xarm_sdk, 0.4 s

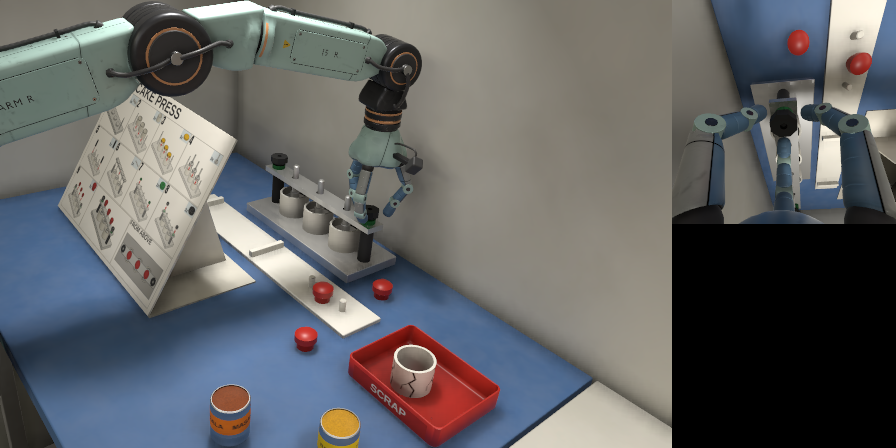R 672 -131 123, -1 0 -100, -82 58 1, 45, tips 0 -31 146, 26 15 146, -26 15 147. Base. Camera -19 -799 595, 60 65 -47, 76 -64 9
arm.set_servo_cartesian([671.6, -130.6, 123.3, 179.5, -0.2, -125.2])
arm.set_gripper_position(270)
arm.move_thumb(0.0, -30.8, 146.0)
arm.move_index(26.4, 15.2, 146.3)
arm.move_middle(-26.4, 15.3, 146.6)
base.move(0.0, 0.0, 0.0)

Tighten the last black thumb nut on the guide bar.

arm.set_servo_cartesian([671.9, -129.7, 123.1, 179.5, -0.1, -120.2])
arm.set_gripper_position(198)
arm.move_thumb(0.0, -19.8, 146.0)
arm.move_index(16.4, 9.2, 146.3)
arm.move_middle(-16.4, 9.3, 146.6)
base.move(-0.1, -0.1, 0.0)
